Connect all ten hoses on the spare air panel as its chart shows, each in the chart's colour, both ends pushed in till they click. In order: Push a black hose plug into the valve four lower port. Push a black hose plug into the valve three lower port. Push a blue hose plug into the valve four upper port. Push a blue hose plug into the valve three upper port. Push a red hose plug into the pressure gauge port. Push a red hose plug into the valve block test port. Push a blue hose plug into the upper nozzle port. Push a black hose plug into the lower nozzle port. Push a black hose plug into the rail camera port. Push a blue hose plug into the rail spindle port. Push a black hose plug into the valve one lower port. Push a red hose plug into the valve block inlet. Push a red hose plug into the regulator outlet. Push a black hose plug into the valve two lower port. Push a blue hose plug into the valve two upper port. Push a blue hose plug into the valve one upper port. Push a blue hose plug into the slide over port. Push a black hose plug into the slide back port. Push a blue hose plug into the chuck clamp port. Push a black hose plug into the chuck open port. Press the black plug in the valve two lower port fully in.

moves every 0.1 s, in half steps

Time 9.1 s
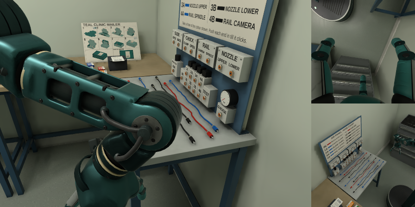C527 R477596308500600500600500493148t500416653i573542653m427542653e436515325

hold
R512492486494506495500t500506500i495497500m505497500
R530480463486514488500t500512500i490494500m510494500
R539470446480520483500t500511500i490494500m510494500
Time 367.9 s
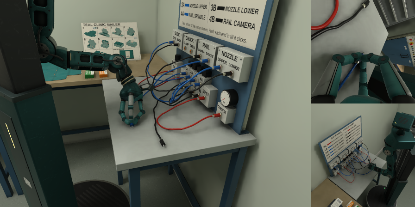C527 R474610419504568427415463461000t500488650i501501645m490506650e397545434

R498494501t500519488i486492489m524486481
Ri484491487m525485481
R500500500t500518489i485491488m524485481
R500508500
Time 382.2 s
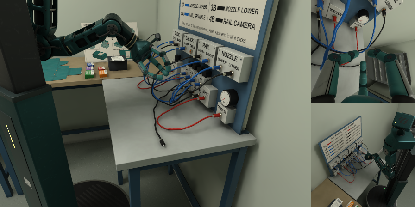C527 R504566429569557456472464411026t500479652i519511653m481511653e395545441

R498558414506536508500
R498562417505536506500
R500566420504536505500
R502570423502536506500
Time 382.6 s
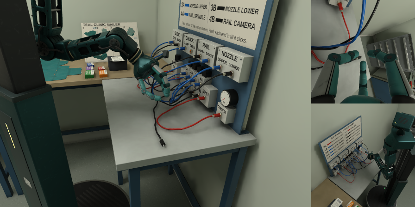C527 R503579411553562442452465419026t500479652i519511653m481511653e399545444

R505572426502536506500
R506572431502538506500
R508570441501538504500
R511566452499536506500
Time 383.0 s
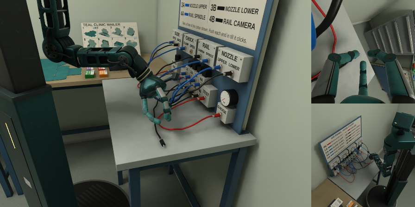C527 R504595397533564431434464435026t500479652i519511653m481511653e408547442

R512556463498532504500
R511544472498526504500
R506526485500516503500
R504510495
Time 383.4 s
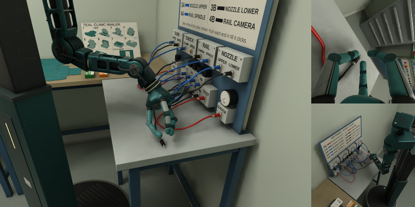C527 R505602391520564426425462446026t500479652i519511653m481511653e417547440

hold
hold
hold
R490512500
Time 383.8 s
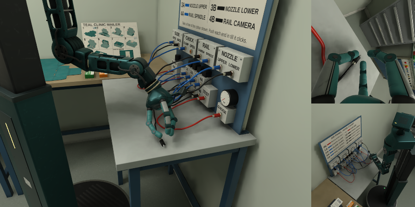C527 R505603391520564426425462446026t500479652i519511653m481511653e417547440

R482526499
R484532499
R493528500t500502500i497498500m503498500
R500518500t500504500i495497500m505497500
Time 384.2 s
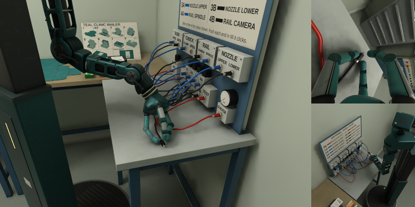C527 R502609391520564426425462446024t500480652i517510653m483510653e416547440

R500510500t500504500
R500506500t500504500i496498500m504498500
R500506500t500506498i491495496m509495496
R500506500t500512494i484491490m516491490
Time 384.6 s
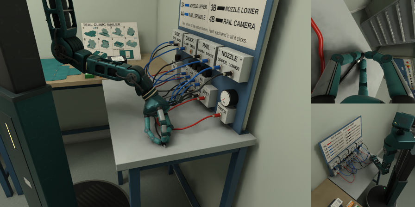C527 R503610391520564426425462446010t500485652i509505651m488507652e416547440

R500506500t500512494i484491490m517490489
R500506500i491495495m514492492
R498508501t500513493i492495495m517490489
R498510501t500523487i481489485m529483478
Rt500529480i474485475m535479467
